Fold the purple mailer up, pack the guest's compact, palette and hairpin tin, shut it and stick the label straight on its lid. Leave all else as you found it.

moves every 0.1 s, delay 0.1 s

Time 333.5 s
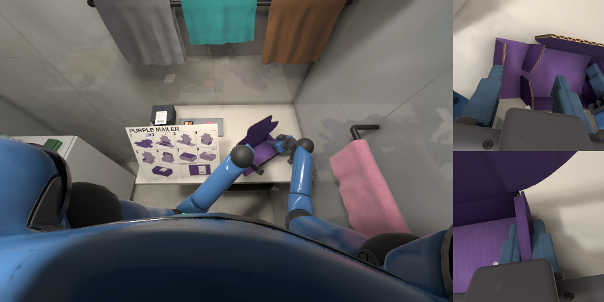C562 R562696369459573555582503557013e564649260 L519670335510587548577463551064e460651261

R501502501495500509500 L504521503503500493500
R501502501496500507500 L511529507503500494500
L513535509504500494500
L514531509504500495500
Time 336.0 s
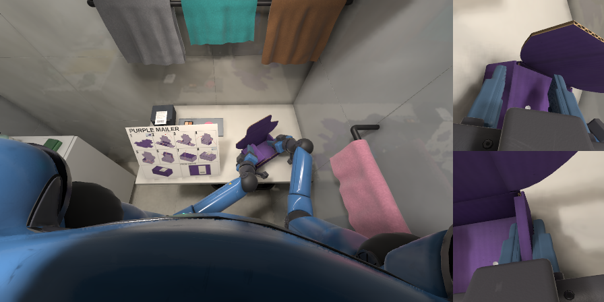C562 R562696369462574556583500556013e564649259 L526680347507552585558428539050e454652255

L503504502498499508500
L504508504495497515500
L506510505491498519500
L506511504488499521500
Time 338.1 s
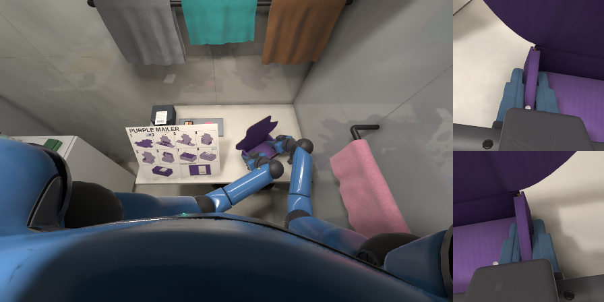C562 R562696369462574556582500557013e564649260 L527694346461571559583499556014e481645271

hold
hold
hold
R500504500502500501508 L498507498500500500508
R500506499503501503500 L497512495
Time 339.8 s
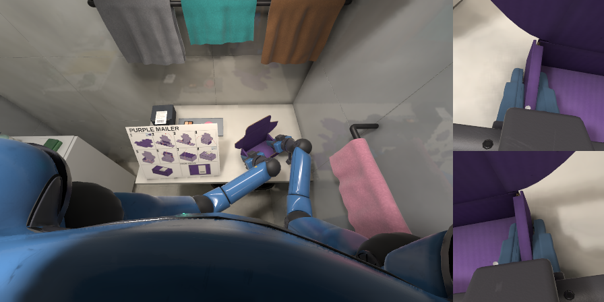C561 R561696371465574557585501552014e563649260 L525696348465574557585500552014e478646272

R491502522501517500500 L480501546501517501500
R491502521501518500500 L481501546502518501500
R491502519502517500500 L483501544502517500500
R492502517502516500500 L486501541502516500500
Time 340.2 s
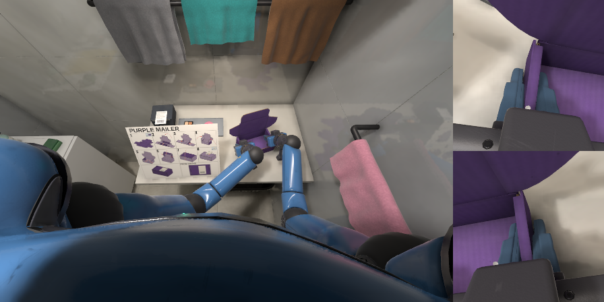C562 R559696379480575564596500529014e561648262 L518696366481574564596499529014e472647273

R493502514501514500500 L488501535501513501500
R494502511501510500500 L491501527501510501500
R496502507501505500500 L495501516501505500500
hold
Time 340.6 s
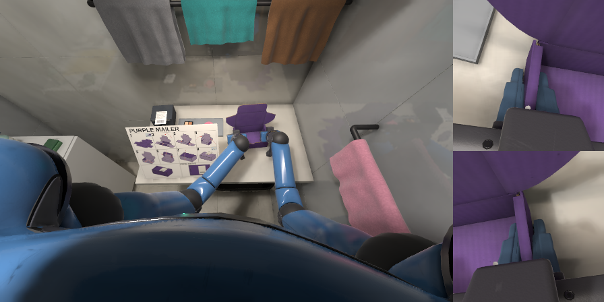C562 R555696385494574567600500509014e558647266 L513696380494574567600500510014e469647277

hold
L499501501
R500500500500500500500 L499501501501500500500
hold
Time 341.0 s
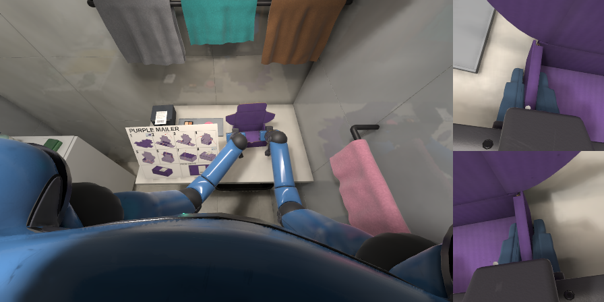C562 R555696385494574567600500508014e558647266 L512696382495574567600500508014e469647278

hold
hold
R500500500500500500540 L499501501501500500532
R500500501500500500540
R500500501500500500540
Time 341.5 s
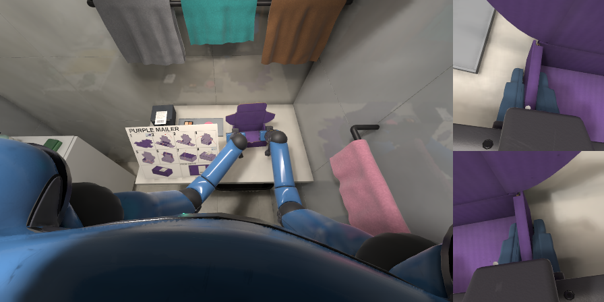C562 R555696385494575566600501508014e558647266 L512696381495574567600500508014e469647277

R500500501500500500540
R500500500501500500540
R500501500501500500540
R500501500500500500540
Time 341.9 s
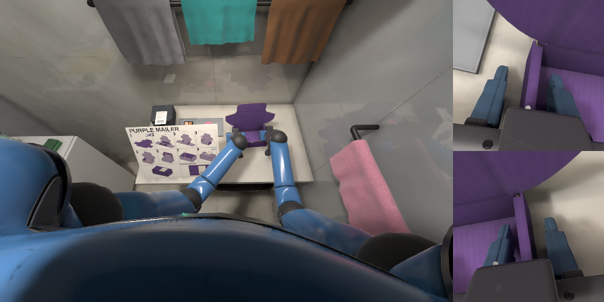C562 R555696385494574567600500508044e558647266 L512696381495574567600500509046e469647277

R500501500500500500540
hold
hold
L500500500
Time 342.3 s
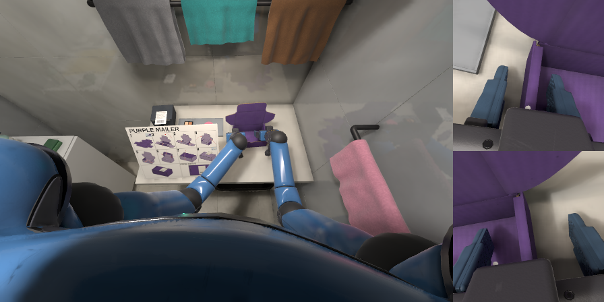C562 R555696385494574567600500508094e558647266 L512696382495574567600500509046e469647277

L500486494
R500499500 L501466486500500500500
R502484492501500500500 L501451482499501500500
R503464483 L502446481499503501500
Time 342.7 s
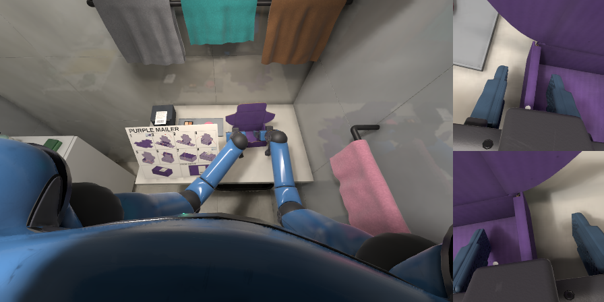C562 R555696385494575566600500508094e558647266 L512689378495574567600500509046e467648275

R503450478500498500500 L514463468499513503500
R500445477500496499500 L529486452498525506500
R483447486501490497500 L526498443498534506500
R462450497501484495500 L513497441498538503500
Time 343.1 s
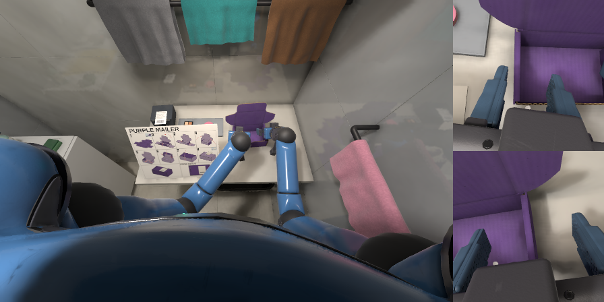C562 R555674375492574567599499513094e558649259 L520674361508576565598505482046e461650264

R453450501501480494500 L503495441497540501500
R453448499502478494500 L500494442497541500500
R455447499502477494500 L501493441497540499500
R455448501501476495500 L503493440496540499500
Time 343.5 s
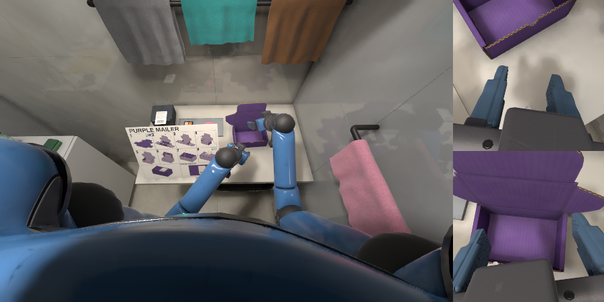C562 R538655375481574565592491538094e556647266 L522672339537578550576506435046e450652252

R452458518499473497500 L503493439497541500500
R450474537497471499500 L501494440497540500500
R453499534493470501500 L499494443496538500500
R457523519488470503500 L498494447496536499500
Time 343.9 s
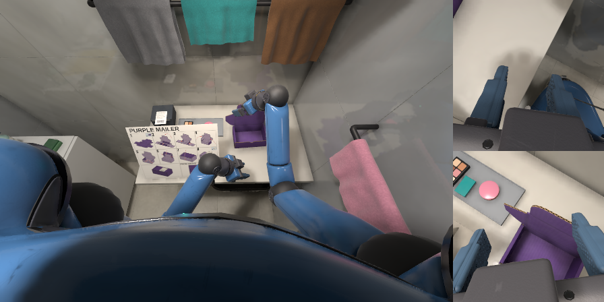C561 R517637383461576552570487571094e550637287 L522669313558579518527502404046e443651243

R468527508489476504500 L498495458497528499500
R485513501495488503500 L499497478499514500500
R497503499499497501500
R501500499 L501500498500501500500
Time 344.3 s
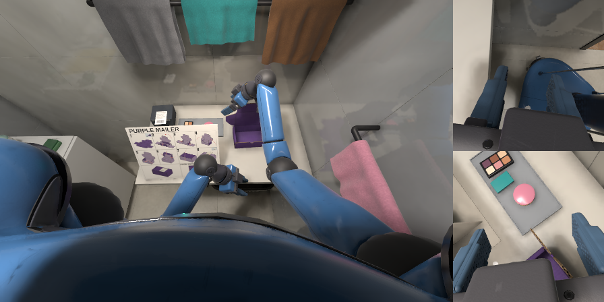C562 R504645387445579526542500591094e548627298 L522667295560579492489499401046e442650240

L501500500
hold
hold
hold
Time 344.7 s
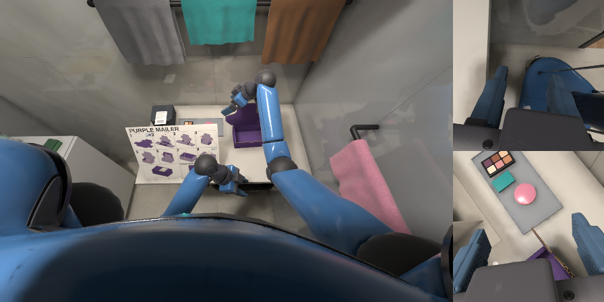C562 R504645387445579526542500591094e548627299 L522667295560579491488499401046e442650241

R500500500 L500499499
L500499498
R499499500
hold
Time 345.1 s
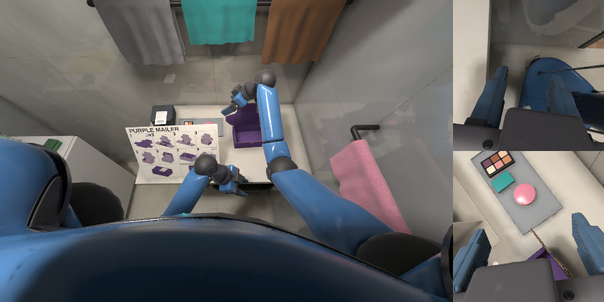C562 R504645387445579526542500591094e548627299 L522667295560579491488499401046e442650241

hold
hold
B503498508
B508493522
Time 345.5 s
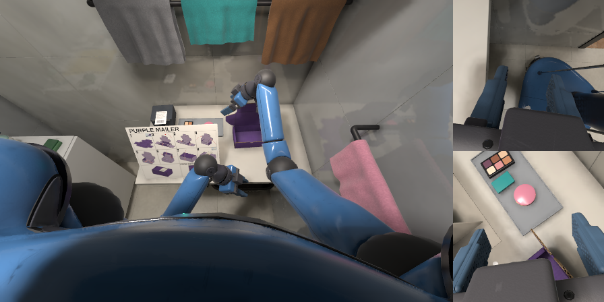C562 R503645388445579526543500591094e548627299 L522667295560579491488498401046e442650241

B514488538
L501500502 B518483552
R502502503 B522481561
B524480566
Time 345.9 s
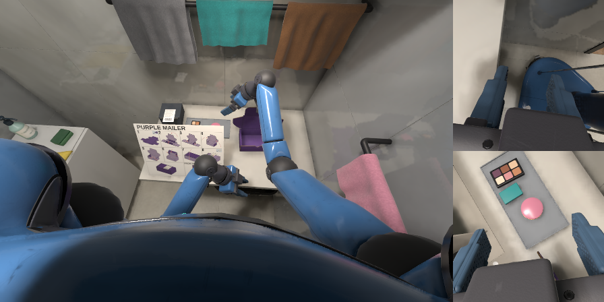C561 R504645388445579526543500591094e548627299 L522667295560579492488499401046e443650241

B524480567
B522481563
B519484554
B515488541
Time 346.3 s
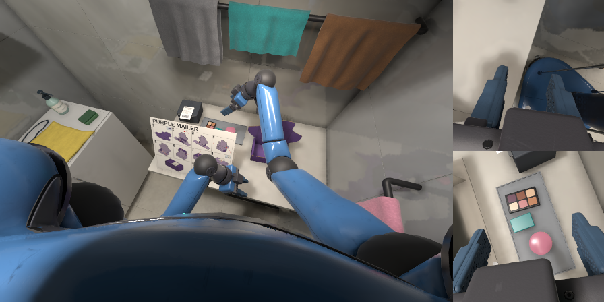C562 R503645388445579526543500591094e547627298 L521667295560579491488498401046e442650240

B509493525
B503497510
hold
hold
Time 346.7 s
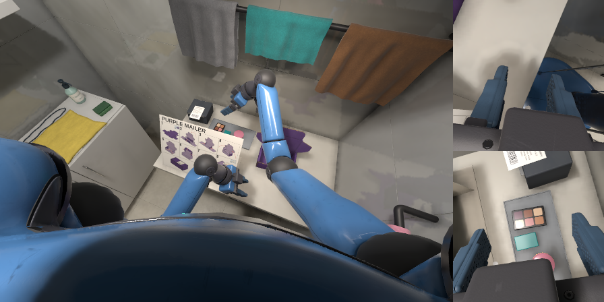C562 R503645387445579526543500591094e547627298 L521667295560579491488498401046e442650240

hold
hold
hold
R501501501 L501501501
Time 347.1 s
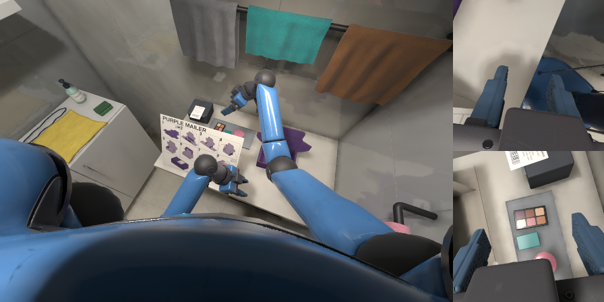C562 R504645388445579526543500591094e548627299 L522667295560579491488499401046e442650241

R500506500e500506500 L500506500e500506500
R499513499e500514500 L499514499e500515500
R499520499e500520500 L499520499e500520500
R500521500e500521500 L500521500e500521500
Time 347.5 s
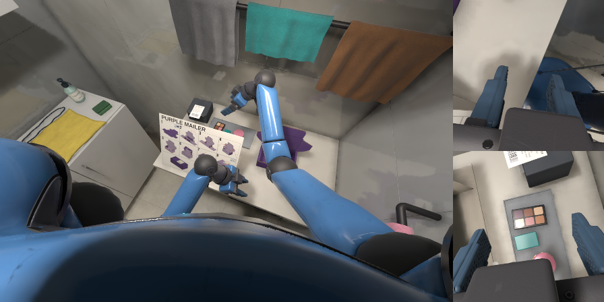C562 R503646388445579526543500591094e548627299 L521667295560579491488498401046e442650241

R500519500e500520500 L500519500e500521501
R500513500e500515501 L500513500e501515501
R500504500
hold
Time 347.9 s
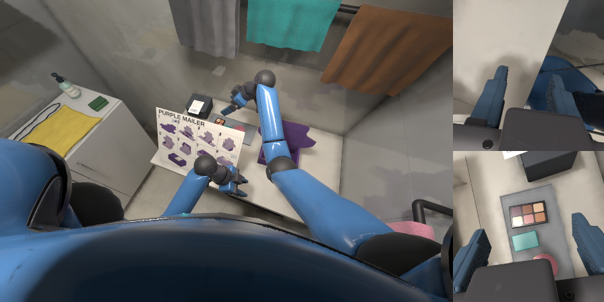C562 R503645387445579526543500591094e548627298 L521667295560579491488498401046e442650240

hold
hold
hold
R491518506498499501500
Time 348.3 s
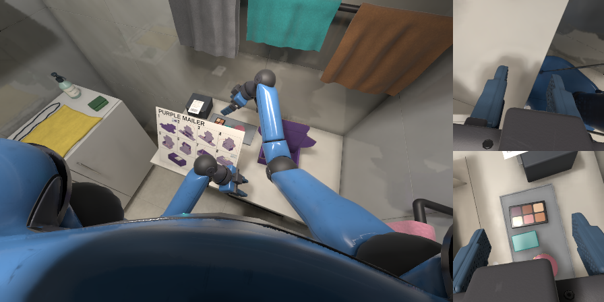C562 R503645388445579526543500591094e548627299 L521667295560579491488499401046e442650241

R483536511497497501500
R484545509498497502500
R490547504
R491547496501502500500
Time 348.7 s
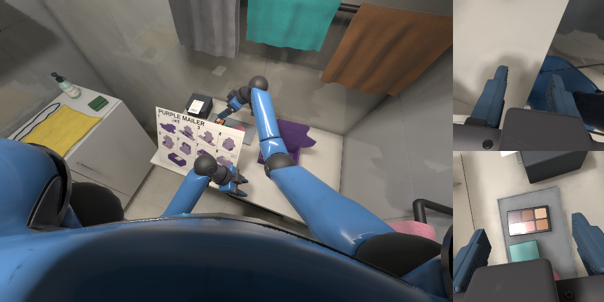C562 R498660391442579521539504592094e546625300 L521667295560579491488498401046e442650241

R489542491503504498500
R492525493503503497500
R497508497
hold
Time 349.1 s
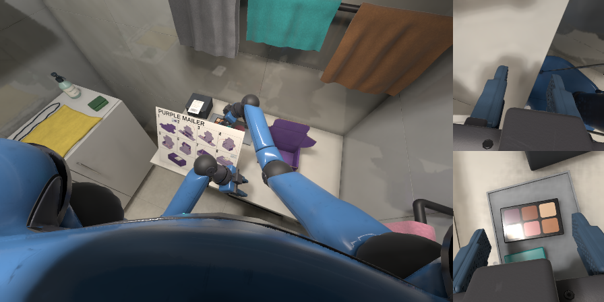C562 R494675389445579526543500590094e544629296 L521667295560579491488499401046e442650241

hold
hold
hold
hold
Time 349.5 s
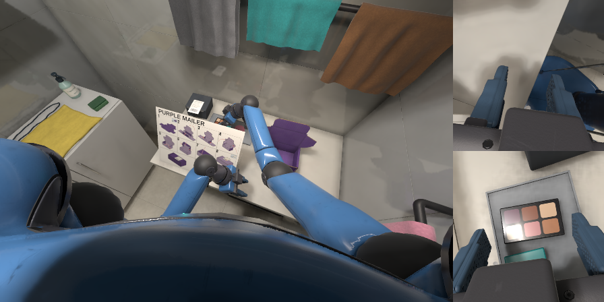C562 R494675388445580526543500590094e544629295 L521667295560579491488498401046e442650241

R500499499
R500499499
hold
hold
R493506504
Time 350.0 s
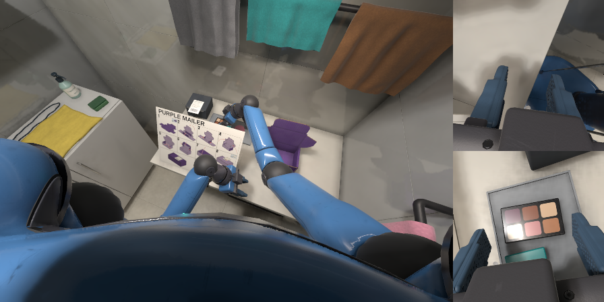C562 R494675388445580526543500590094e544629295 L521667295560579491488499401046e442650241

R486512508
R486514508
R491514506500501501500
R495514503
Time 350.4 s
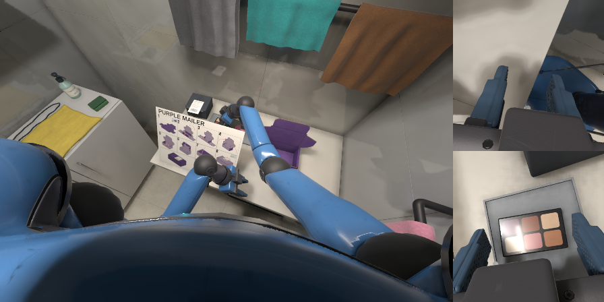C562 R489680391445580526543500590094e542625299 L521667295560579491488499401046e442650241

R498512500
R500507499
hold
hold
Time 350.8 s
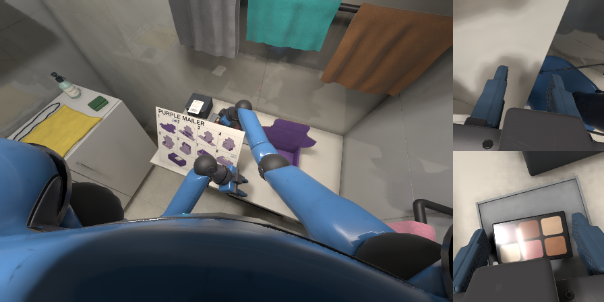C562 R488684392445579526543501590094e541624300 L521667295560579491488499401046e442650241

R499501500501500499496
R499502501
R499501501500500500500
hold
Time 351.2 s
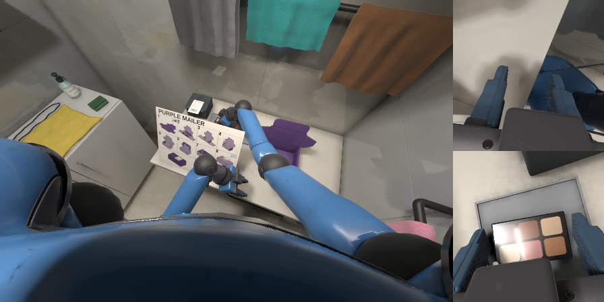C562 R488684392445579526543500590094e541624300 L521667295560579491488499401046e442650241

hold
R499501500500500500496
hold
R500499500500500500496
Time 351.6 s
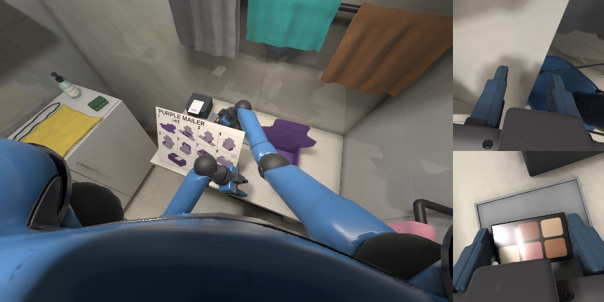C562 R488685392445579526543500590086e541624300 L521667295560579491488498401046e442650240

hold
hold
R505483499
R511467496500501501496
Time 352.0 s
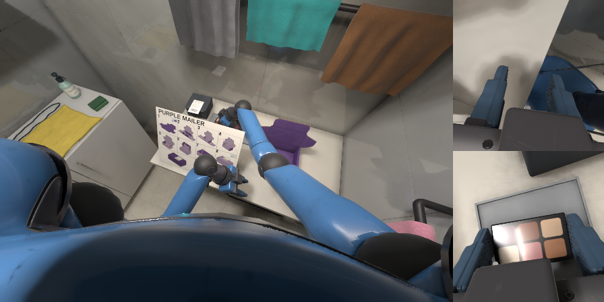C562 R488684392445579526543500590084e541624301 L521667295560579491488499401046e442650241

R518462487498508506500
R524463478495515511500
R527461473493519513500 L501499499
R527456472492522513500
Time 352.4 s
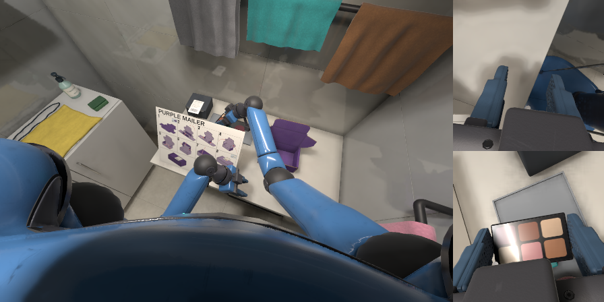C562 R497667385441575532556509582084e546633291 L521667295560579491488498401046e442650241

R530456473493522510500
R535458475495520505500
R539460476497518501500
R541461476498517498500
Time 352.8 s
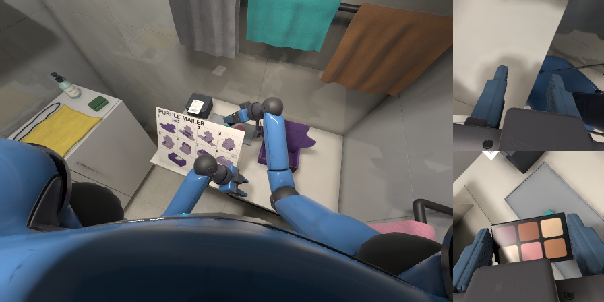C562 R511648374445571544577523560084e552642278 L521667295560579491488498401046e442650241

R540461474499518495500
R539461471500519494500 L500500500
R538461465501521494500
R538462459500524494500
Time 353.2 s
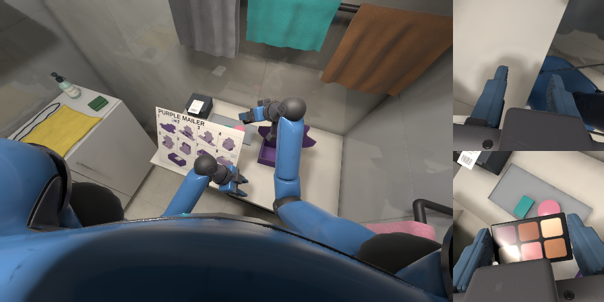C562 R528631362464574557592517536084e554644273 L521667295560579491488498401046e442650241

R540486456499525494500
R542519458498525494500
R539543469497522495500
R534554484497518496500
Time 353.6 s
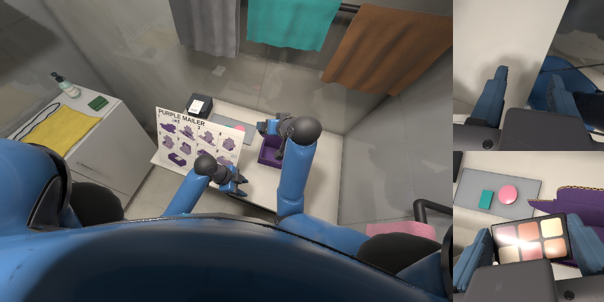C562 R548634343495577563600509497084e556650256 L521667295560579491488498401046e442650241

R531558496498515496500
R531556503498513496500
R532554508498512496500
R532551511498512496500
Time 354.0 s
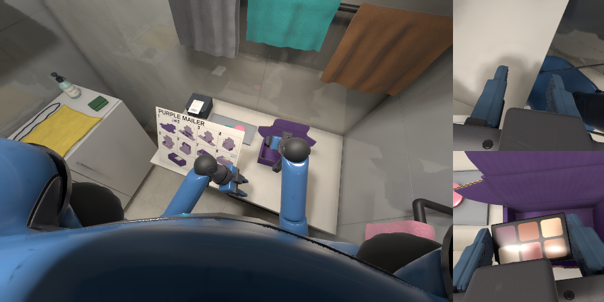C562 R560655343510579560598503479084e557652242 L521667295560579491488499401046e442650241

R523536508499508497500
R510514503500503499500
R502502500
hold
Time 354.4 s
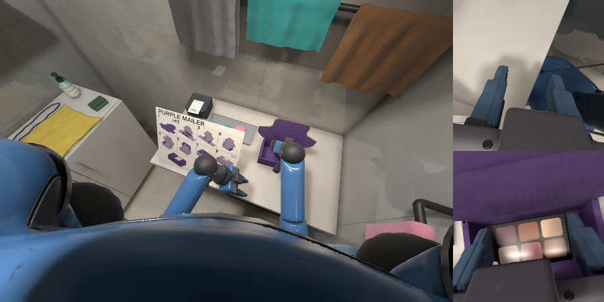C562 R568667346518579558595500469084e558652238 L521667295560579491488499401046e442650241

hold
hold
R500517501500499500500
R500533501
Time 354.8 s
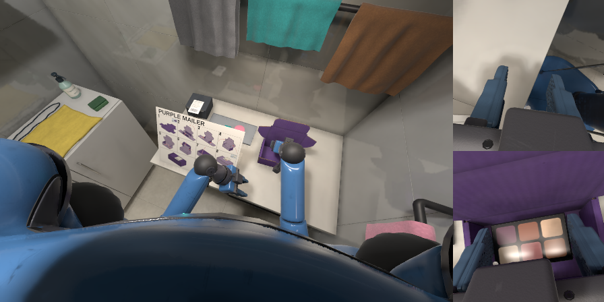C562 R568670346518579558595500470084e558652237 L521667295560579491488498401046e442650241

R500536500500499500500
R500530500
R500523500
R500514500
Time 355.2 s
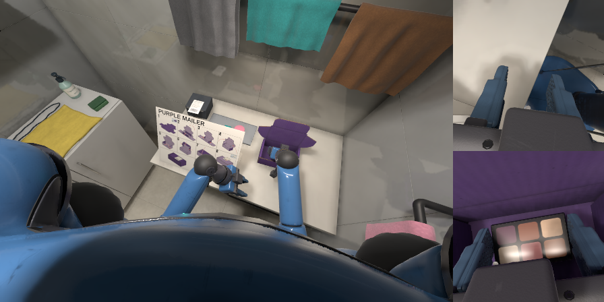C562 R568683346518579558596500471084e558652234 L521667295560579491488499401046e442650241

R500506500
hold
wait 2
R500499500500500500510
hold
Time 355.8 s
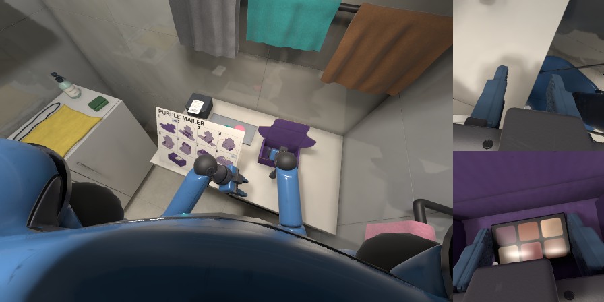C562 R568686346518579558596500471084e558652233 L521667295560579491488499401046e442650241

hold
hold
hold
hold
R501488499
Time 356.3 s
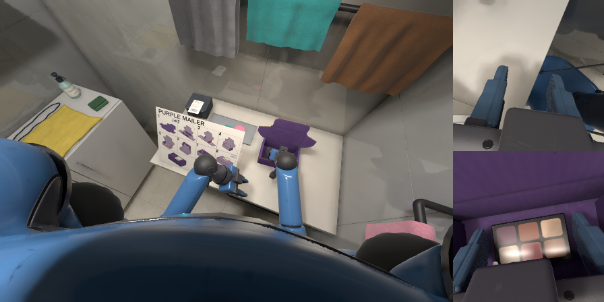C562 R568685346518579558596500471094e558652233 L521667295560579491488499401046e442650241

R502467499
R500452498500500502500
R494447498498500505500
R481449500496499511500
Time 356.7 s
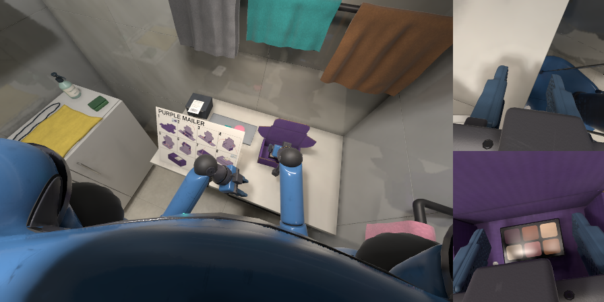C562 R568670346516580558596502471094e558652239 L521667295560579491488499401046e442650241

R463455502493498518500
R452459505493497521500
R449459508494494520500
R450459512497490517500
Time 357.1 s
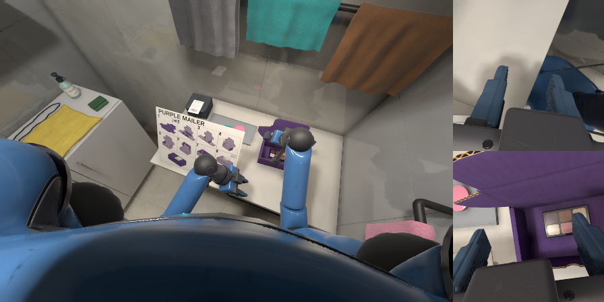C562 R554653347496585552594521472094e557650252 L521667295560579491488499401046e442650241

R450460516499486514500
R450465522502480510500
R451472531505472506500
R457491537507466503500
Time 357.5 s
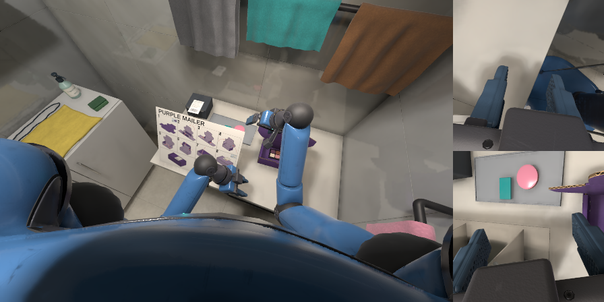C562 R533636354469583547592539492094e555645271 L521667295560579491488499401046e442650241

R468517538509463500500
R474537534510466498500
R474546527509473496500
R470548521507478495500
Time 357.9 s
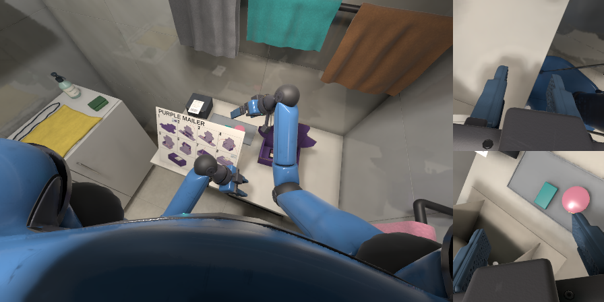C562 R516643370446578532580536547094e553639284 L521667295560579491488498401046e442650241

R466548518506482494500
R467549517507482491500
R471549516509478488500
R481545514510473485500
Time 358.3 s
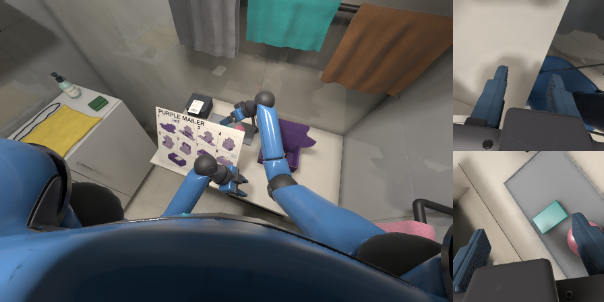C562 R502664378447581524566522572094e547634289 L521667295560579491488499401046e442650241

R495537510510469483500
R503525506508474486500
R503511502504487493500
hold
